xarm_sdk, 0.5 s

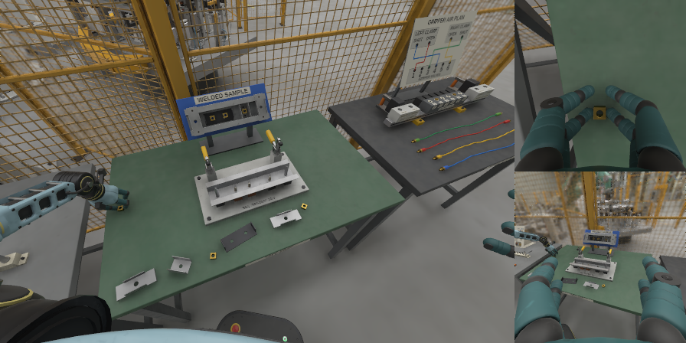R 317 -331 1251, 66 72 -21, 73 -68 -3, 112, tips 19 -66 131, 19 66 131, -19 66 131, -19 -66 131. L 434 586 841, 28 10 -96, 36 -93 0, 14, tips 19 15 131, 19 -16 131, -19 -18 131, -19 17 131. Base. Camera 126 12 1506, 63 10 -77, 15 -99 0
right.set_servo_cartesian([317.1, -331.0, 1251.3, -170.7, -77.9, 38.2])
right.set_gripper_position(850)
right.move_thumb(18.6, -65.9, 131.2)
right.move_index(18.6, 65.7, 131.2)
right.move_middle(-18.6, 65.7, 131.2)
right.move_ring(-18.6, -65.7, 131.2)
left.set_servo_cartesian([434.2, 585.5, 841.1, 179.9, -17.1, 20.9])
left.set_gripper_position(106)
left.move_thumb(18.6, 14.6, 131.3)
left.move_index(18.6, -15.5, 131.1)
left.move_middle(-18.6, -17.9, 131.1)
left.move_ring(-18.6, 16.8, 131.1)
base.move(0.0, 0.0, 0.0)

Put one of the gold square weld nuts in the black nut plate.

right.set_servo_cartesian([317.7, -330.3, 1251.4, -170.7, -77.9, 38.3])
left.set_servo_cartesian([432.1, 564.0, 861.2, 180.3, -17.6, 18.0])
left.set_gripper_position(89)
left.move_thumb(18.6, 14.6, 130.9)
left.move_index(18.6, -13.7, 130.9)
left.move_middle(-18.6, -13.3, 131.1)
left.move_ring(-18.6, 13.3, 131.1)
base.move(-0.1, -0.1, 0.0)
